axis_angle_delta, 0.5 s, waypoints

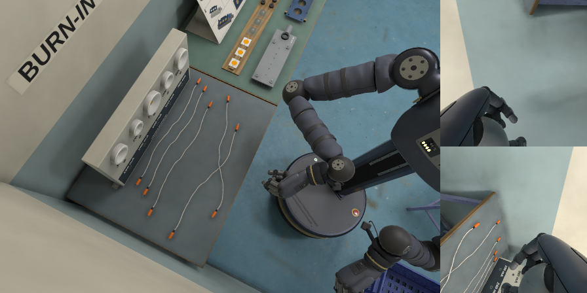R 508 -202 245, 28 -74 -61, 90 42 -11, 12, tips 15 28 124, 15 65 125, 6 43 74, -10 40 66, -22 39 60. L 508 204 246, 27 74 -61, -90 42 10, 13, tips 15 -27 124, 15 -66 125, 6 -44 75, -10 -40 66, -21 -39 60. Base. Camera 788 -146 1105, -22 -25 -94, -85 53 6

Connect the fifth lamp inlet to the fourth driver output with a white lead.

right position: 0.2 -0.2 -0.1; rotation: 0.29 0.96 -0.01 0.1; gripper: 1.1; thumb: 0.0 0.0 0.0; index: 0.0 0.0 0.0; middle: 0.0 0.0 0.0; ring: 0.0 0.0 -0.1; little: 0.0 0.0 0.0
left position: 0.3 -0.2 -0.1; rotation: -0.06 0.57 -0.82 0.5; thumb: 0.0 0.0 0.0; index: 0.0 -0.1 0.0; middle: 0.0 0.0 0.0; ring: 0.0 0.0 0.0; little: 0.0 0.0 0.0
base: 5.4 -0.4 -9.1
